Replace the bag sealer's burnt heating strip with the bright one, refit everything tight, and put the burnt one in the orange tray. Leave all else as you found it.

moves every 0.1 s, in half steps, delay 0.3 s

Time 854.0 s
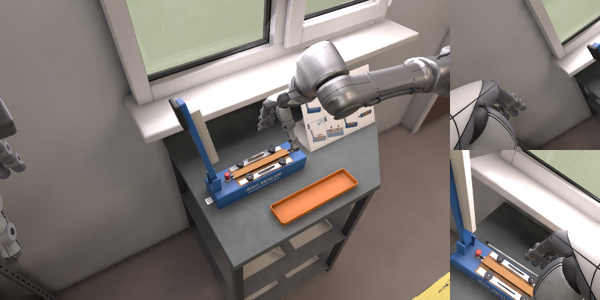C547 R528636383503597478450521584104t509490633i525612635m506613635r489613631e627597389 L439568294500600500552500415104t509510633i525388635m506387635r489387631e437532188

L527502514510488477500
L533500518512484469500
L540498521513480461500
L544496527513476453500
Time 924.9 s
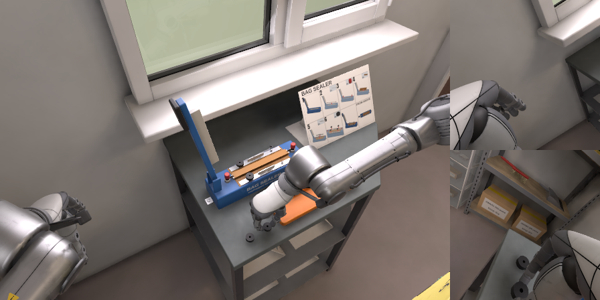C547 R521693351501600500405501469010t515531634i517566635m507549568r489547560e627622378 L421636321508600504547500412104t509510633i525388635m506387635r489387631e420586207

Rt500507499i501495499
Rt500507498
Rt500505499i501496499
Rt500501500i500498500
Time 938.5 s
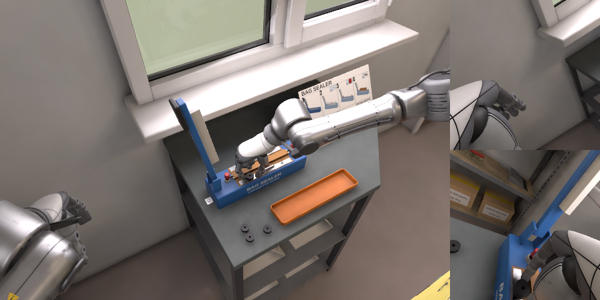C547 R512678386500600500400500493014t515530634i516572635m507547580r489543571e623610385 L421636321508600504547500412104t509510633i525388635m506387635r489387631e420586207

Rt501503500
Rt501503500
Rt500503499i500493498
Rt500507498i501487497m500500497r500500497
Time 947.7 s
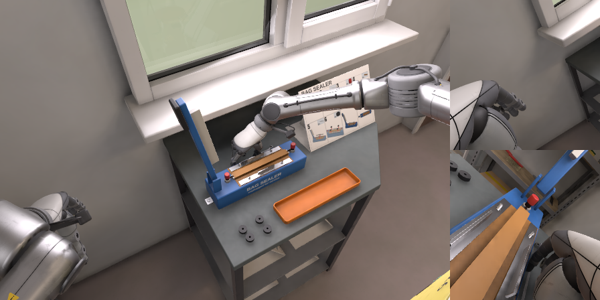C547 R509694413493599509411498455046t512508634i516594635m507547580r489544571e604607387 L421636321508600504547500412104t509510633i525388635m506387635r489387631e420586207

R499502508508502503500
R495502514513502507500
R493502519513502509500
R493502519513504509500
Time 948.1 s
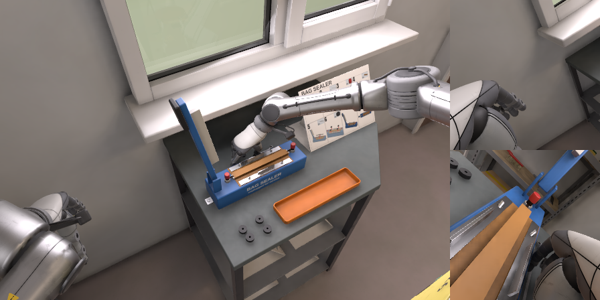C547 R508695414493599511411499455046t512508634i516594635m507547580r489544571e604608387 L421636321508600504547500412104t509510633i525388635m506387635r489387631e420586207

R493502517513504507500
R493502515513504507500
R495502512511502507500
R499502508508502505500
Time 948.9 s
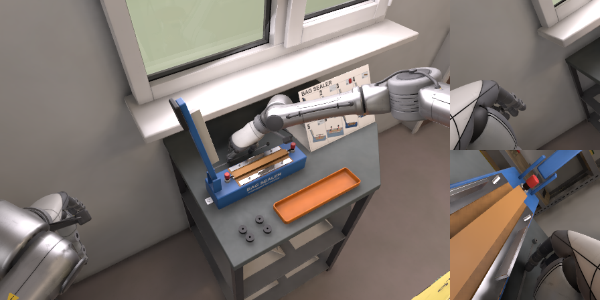C547 R505695421486595527409498458047t512508634i516594635m507547580r489544571e605609386 L421636321508600504547500412104t509510633i525388635m506387635r489387631e420586207

R504490496
R504480498
R504474496
R502480498
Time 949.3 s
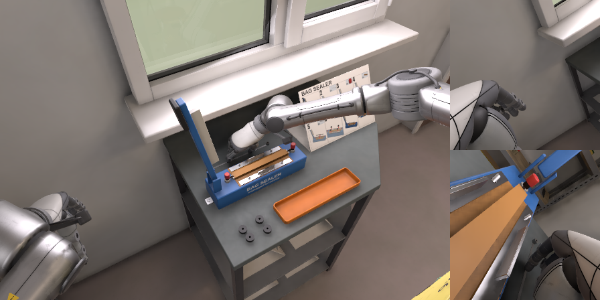C547 R505695421485595527409498458047t512508634i516594635m507547580r489544571e605608387 L421636321508600504547500412104t509510633i525388635m506387635r489387631e420586207

R502490498
hold
hold
hold
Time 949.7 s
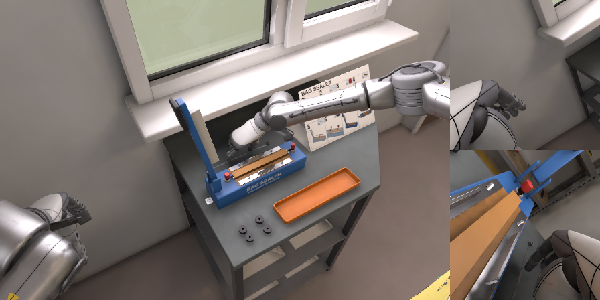C547 R505691420485595527409498458046t512508634i516594635m507547580r489544571e607606388 L421636321508600504547500412104t509510633i525388635m506387635r489387631e420586207

Rt500498500i501503501m499499505
Rt499493500i504509501m498505524
Rt498486500i506511501m498523545
Rt498485499i507510500m501557546
Rt498489499i505509499m501558528
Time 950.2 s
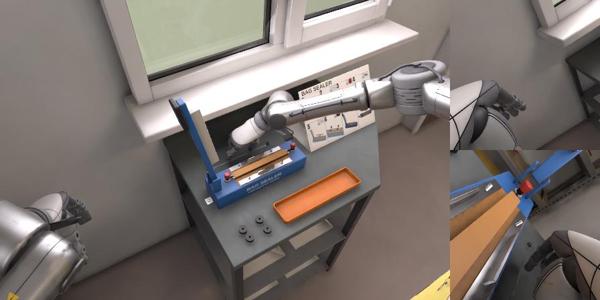C547 R505691420485595527409498458048t511507634i517596636m506547584r489544571e607606388 L421636321508600504547500412104t509510633i525388635m506387635r489387631e420586207

Rm501539508
Rm501516500
hold
Rt501504501i500501500m500497500
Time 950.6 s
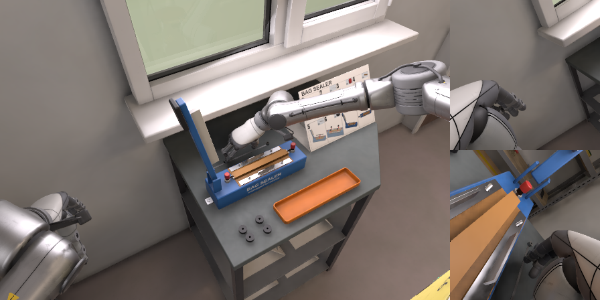C547 R505691420485595527409498458103t509490633i525611635m506608635r489544571e607606388 L421636321508600504547500412104t509510633i525388635m506387635r489387631e420586207

R502494498500504500500t501508501i500497500m500492500
R502490498498508502500t502510501i500493500m500489500
R504482498496516502500t502510500i500491500m500490500
R506478498496522502500t502510500i500491500m500490500
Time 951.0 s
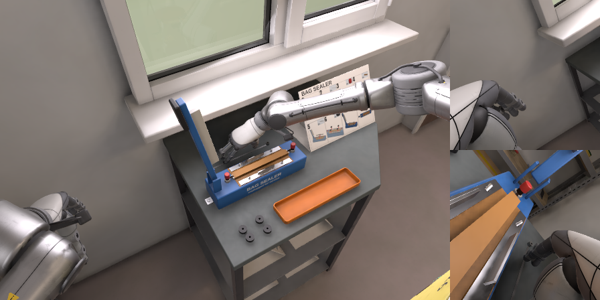C547 R505691420485595527409498459102t509492634i525611635m507610635r489544571e607605388 L421636321508600504547500412104t509510633i525388635m506387635r489387631e420586207

R506472496496528502500t502510500i500490500m500490500
R507468491494532504500t502510500i500490500m500489500
R507464487492536505500t502510500i500490500m500489500
R511464487490540505500t502510500i500490500m500489500
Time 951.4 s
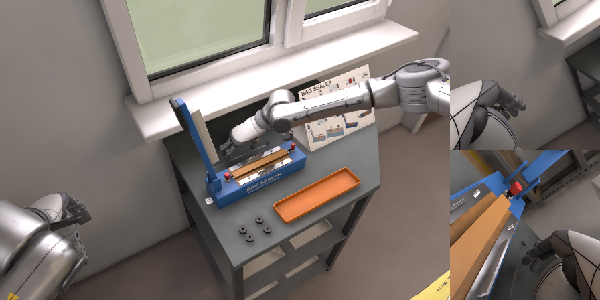C547 R505688420488596526404496471076t511505634i525599636m507596635r489544571e611605388 L421636321508600504547500412104t509510633i525388635m506387635r489387631e420586207

R513464487492542505500t502509500i500489500m500489500
R513464487492542507500t501509500i500489500m500489500
R513464485492542507500t501509500i500489500m500489500
R515464485492542505500t501509500i500489500m500489500
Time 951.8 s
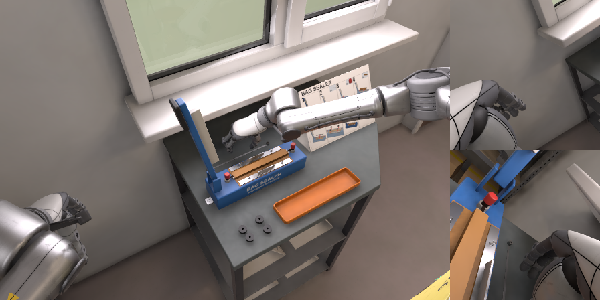C547 R507680418492597523400492498049t513518634i525585636m507582635r489544571e619612385 L421636321508600504547500412104t509510633i525388635m506387635r489387631e420586207

R517466485492540505500t502510500m500495500
R517468483492540505500t501508500i500494499m500496500
R517468481490540505500t500503500i500495500
R517470481490540503500i500499500m500499500
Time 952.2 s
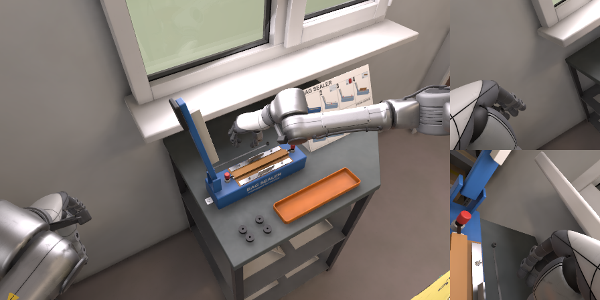C547 R510672415495598519406489532022t515531634i525570636m507567635r489544571e623620380 L421636321508600504547500412104t509510633i525388635m506387635r489387631e420586207

R519474481492538503500t500506498i500496499m500496499r500500499e495518490
R521480479494536502500t500501500i500499500m500499500r500500501e495518488
R519494479494536502500t500502500i500498500m500499500r500500501e493524484
R517510483492534503500t500507498i500496499m500497498r500500498
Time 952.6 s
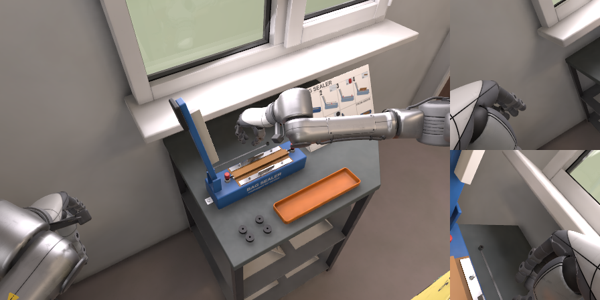C547 R513666411497599514419489558014t516535634i525566635m507565635r489544571e623625377 L421636321508600504547500412104t509510633i525388635m506387635r489387631e420586207

R513522489494530502500t500499500i501500500m500501500r500500499
R508524493494526502500t500498501i500502500r500500501
R504522496496522502500r500500501
R502516498496518500500
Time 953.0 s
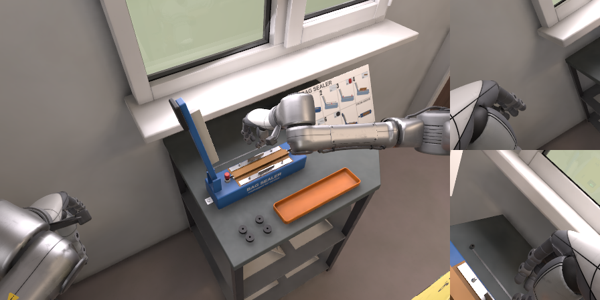C547 R517667407497599510436491576006t517540633i525562635m507563634r489544570e622631373 L421636321508600504547500412104t509510633i525388635m506387635r489387631e420586207

R504514500498516500500
R504510498498512500500
R502506498498508502500
R502504500498506502500
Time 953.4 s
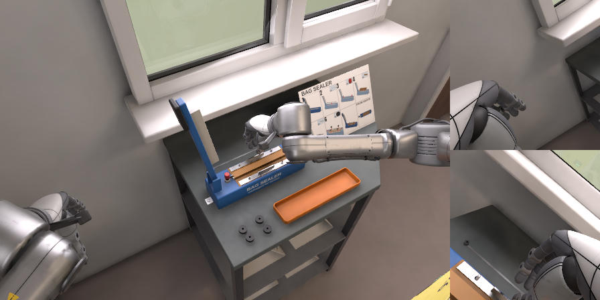C547 R517671407497600507448492585013t516536634i525565635m507565635r489544571e619635370 L421636321508600504547500412104t509510633i525388635m506387635r489387631e420586207

R502504500500504500500
R502502500500504500500
hold
hold
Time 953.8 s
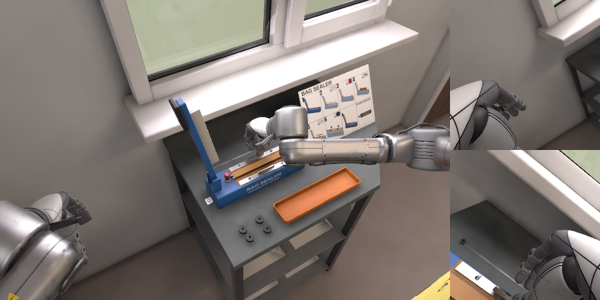C547 R517673407497600506452493587013t516536634i525565635m507565635r489544571e618637369 L421636321508600504547500412104t509510633i525388635m506387635r489387631e420586207

hold
R502510500
R502522500
R502524500
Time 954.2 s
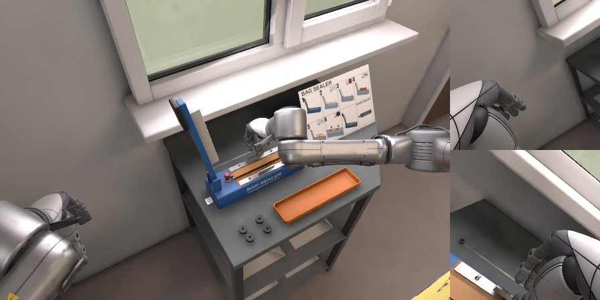C547 R517673407497600506453493588013t516536634i525565635m507565635r489544571e618637368 L421636321508600504547500412104t509510633i525388635m506387635r489387631e420586207

R502520500
R502514500
R502508498
R502504498t500499500
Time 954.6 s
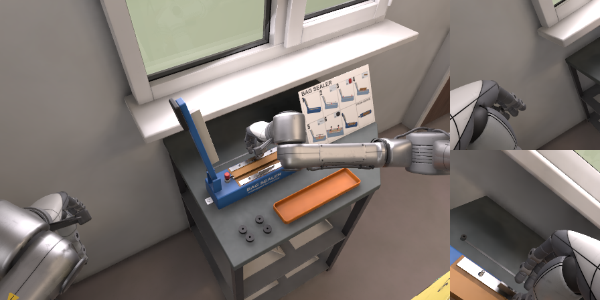C547 R517678407497600506453493588013t516536634i525565635m507565635r489544571e618639367 L421636321508600504547500412104t509510633i525388635m506387635r489387631e420586207

hold
hold
hold
Rt500502500i500498500m500497500
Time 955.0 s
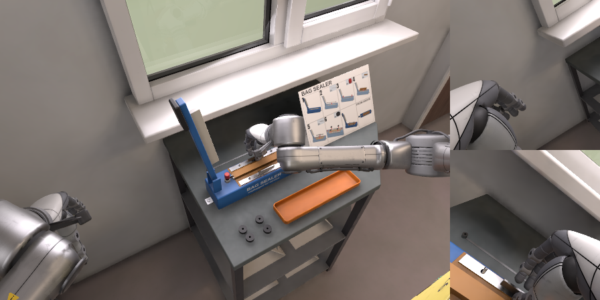C547 R517679407497600506453493588011t516538634i525565635m507565635r489544571e618639366 L421636321508600504547500412104t509510633i525388635m506387635r489387631e420586207

Rt500503500i500496500m500496500
Rm500495500
Rt501503500i500496500m500495500
Rt500498500i500496500m500495500
Ri500496500m500495500
Ri500495500
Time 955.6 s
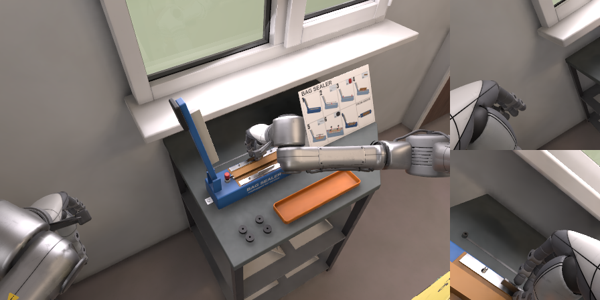C547 R517679407497600506453493588005t517539634i525561635m507560635r489544571e618639366 L421636321508600504547500412104t509510633i525388635m506387635r489387631e420586207

Rt500505499i500499499m500498499
Rt502516495i499495497m499494496r500500498
Rt503525490i498491495m499490493r500500497
R504498498t503526489i497490495m499488493r500500497
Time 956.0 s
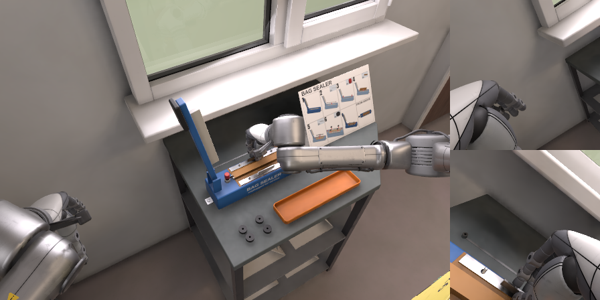C547 R517679407497600506453493588002t516538634i525556635m507555635r489544571e618639366 L421636321508600504547500412104t509510633i525388635m506387635r489387631e420586207

R506496498t502525490i497490496r500500497
R506492496t502524490r500500497
R504486498t502524490r500500497
R504482498t502524489m496488493r500501497
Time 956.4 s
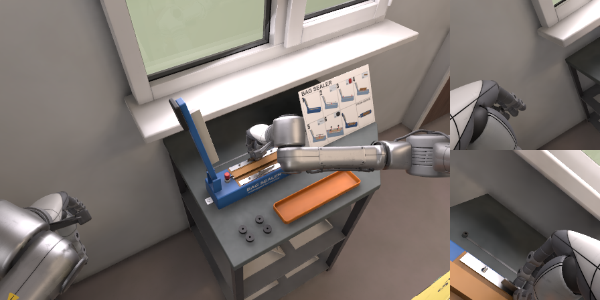C547 R517679407497600506453493588000t517542633i524556634m509555634r489544567e618639366 L421636321508600504547500412104t509510633i525388635m506387635r489387631e420586207

R502476500t502524490r500501497e501488512
R502476500t502524490m498487493r500501497
R502478500t502523490
R502486498t502524490i498489495m502490495r500501498
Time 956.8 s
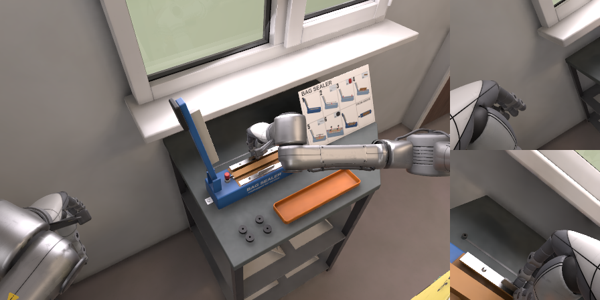C547 R517676406497600506453493588000t517542633i524556634m504556635r489545563e618638367 L421636321508600504547500412104t509510633i525388635m506387635r489387631e420586207

R502492500t501524489m501490494
Rt501524490r500502499
Rt501524490
Rt501524490
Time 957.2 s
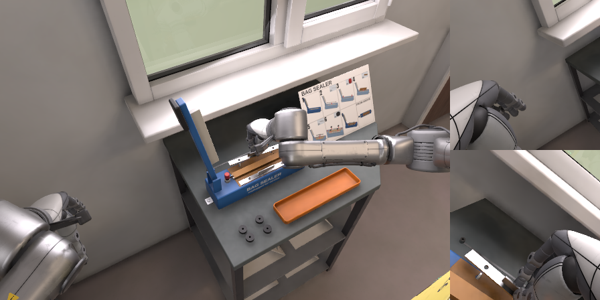C547 R517673406497600506453493588000t517542633i524556634m507554634r489546561e618637368 L421636321508600504547500412104t509510633i525388635m506387635r489387631e420586207

R498498504500498502500t501524490
R491498515t501524489
R478508532500496500500t501524489
R465528547498492500500t500524489
R456544559498492500500t500524490
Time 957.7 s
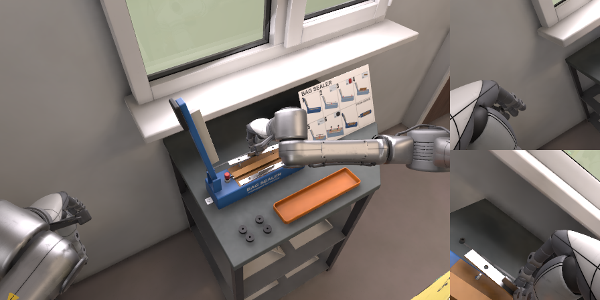C547 R516673408496600506453493588000t517542633i524556634m508554634r489547560e618637369 L421636321508600504547500412104t509510633i525388635m506387635r489387631e420586207

R453552567500492502500t500524490
R454552563500492502500t500524490e440486508
R460548555500492502500t500524490
R471538542500494504500t500524489
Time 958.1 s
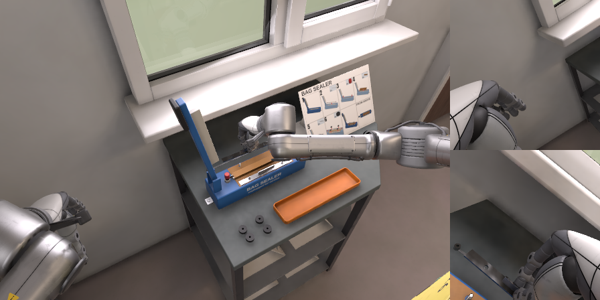C547 R508680418497600504448495586000t517542633i524556634m508554634r489547560e608635371 L421636321508600504547500412104t509510633i525388635m506387635r489387631e420586207

R482532527502496504500t500524489
R491528513502498502500t500524490
R498522506t500524490
R502514500t499523490
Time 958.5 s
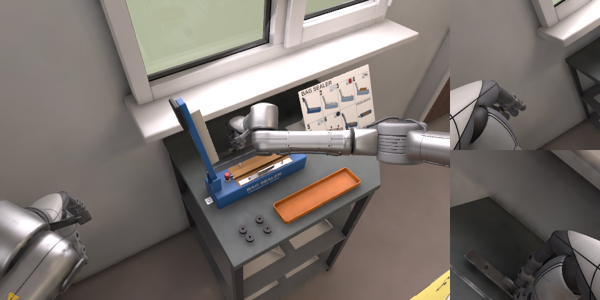C547 R500691429495600504444494583000t517542633i524556634m508554634r489547560e598633371 L421636321508600504547500412104t509510633i525388635m506387635r489387631e420586207

Rt499524490
Rt499524490
Rt499524490
Rt499524490
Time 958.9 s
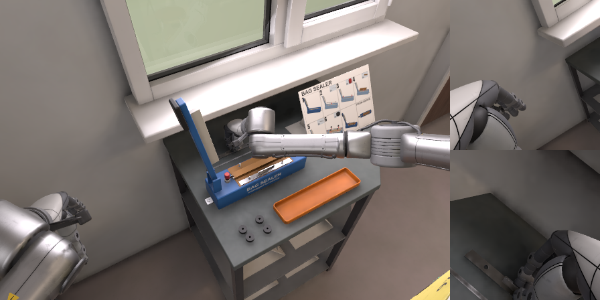C547 R499694430495600504444494582000t517542633i524556634m508554634r489547560e597634370 L421636321508600504547500412104t509510633i525388635m506387635r489387631e420586207

Rt499512496i499494498m499495498
Rt500500499i500499500m500499500
Rt500499500i500501500m500501500
hold
Ri500501500m500501500
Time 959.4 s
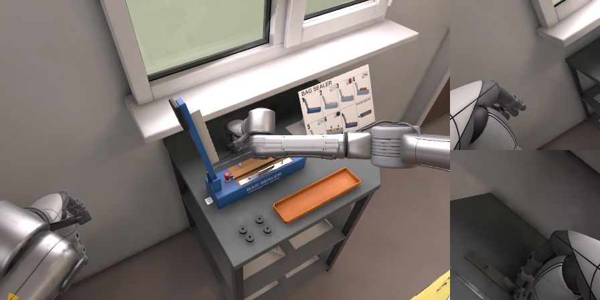C547 R499694430495600504444494582000t517541634i524557635m507555635r489547560e597634370 L421636321508600504547500412104t509510633i525388635m506387635r489387631e420586207

Rt500500499i500502500m500501500
Rt499496500i500505500m500505500
Rt499495500i501506500m500509500r500498505
hold
Rt500500501i501503501m499504501r500499506
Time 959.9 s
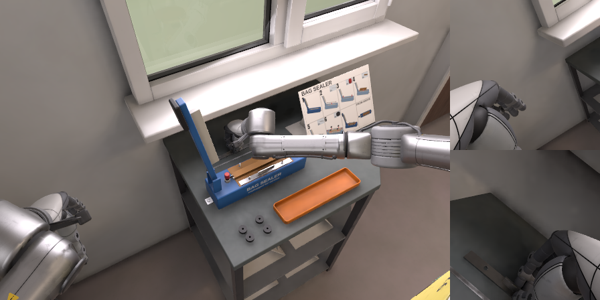C547 R499694430495600504444494582003t517539634i524559635m508557635r489547560e597634370 L421636321508600504547500412104t509510633i525388635m506387635r489387631e420586207

R502492500r500499506
R502482500
R506468496r500499503
R509454487r500499502
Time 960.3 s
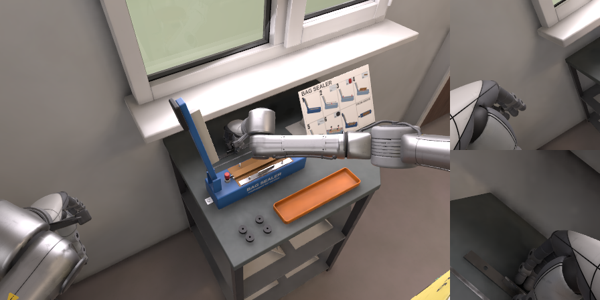C547 R499694430495600504444494583014t516535634i525565635m507565635r489545566e597634370 L421636321508600504547500412104t509510633i525388635m506387635r489387631e420586207

R520448471500502500500
R535446449500506500500e549500507
R549450428500506500500
R558458416500506500500
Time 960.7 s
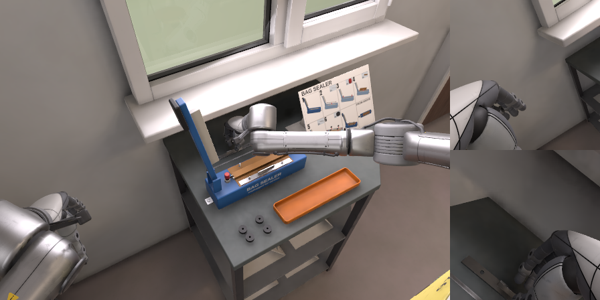C547 R500687428495600505444493583013t516536635i525565636m507565635r489544571e601633371 L421636321508600504547500412104t509510633i525388635m506387635r489387631e420586207

R562466411500506498500
R562470411500506498500
R556474418498506498500e547514483
R547478431498506498500e537508485
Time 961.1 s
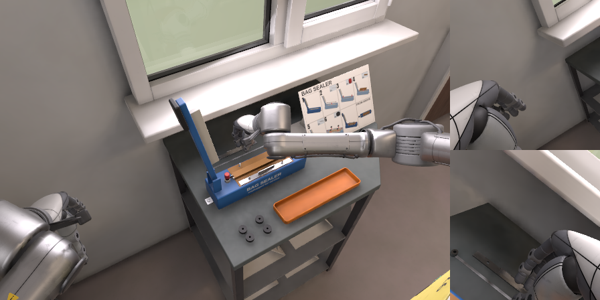C547 R510677413495600506448492585013t516536635i525565636m507565635r489543571e615636369 L421636321508600504547500412104t509510633i525388635m506387635r489387631e420586207

R536484447
R529494460498502498500
R520502473
R513508483500502500500
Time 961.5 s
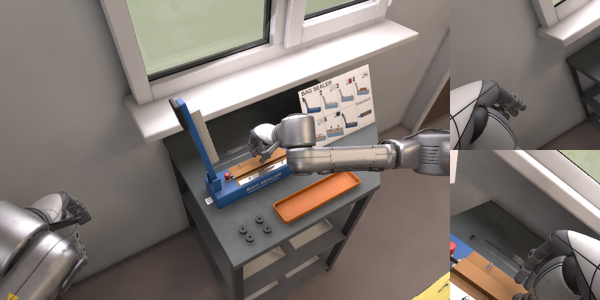C547 R521672398495600506451492587013t516536635i525565636m507565635r489543571e624639365 L421636321508600504547500412104t509510633i525388635m506387635r489387631e420586207

R507506491
hold
R502500498
hold
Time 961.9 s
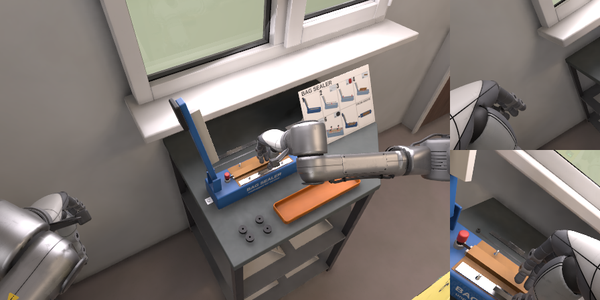C547 R525673393496600506453492588013t516536635i525565636m507565635r489543571e627641363 L421636321508600504547500412104t509510633i525388635m506387635r489387631e420586207

hold
R500510500500500498500
R500522500
R502526500
R504522500
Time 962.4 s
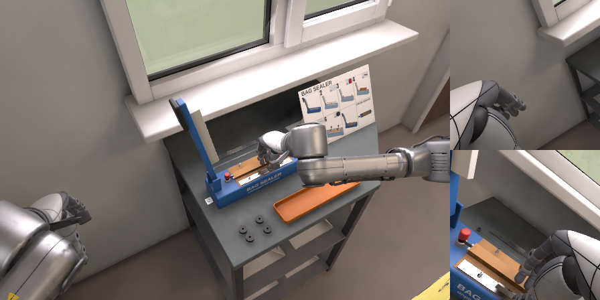C547 R525673392496600506453493588013t516536635i525565636m507565635r489543571e626641363 L421636321508600504547500412104t509510633i525388635m506387635r489387631e420586207

R502514500
R502506500
R502502500
Rm500501500
